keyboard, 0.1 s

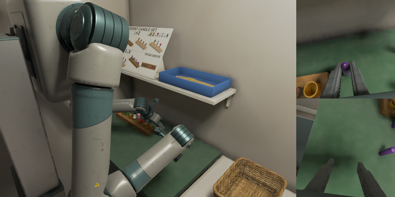R 65 609 649, -18 87 47, 72 -21 66, 59. L 79 638 987, 47 79 40, 65 0 -76, 21. Base. Camera 705, 0 41 91, 100 0 0

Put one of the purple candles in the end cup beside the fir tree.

L> a3 r7 s2 x5
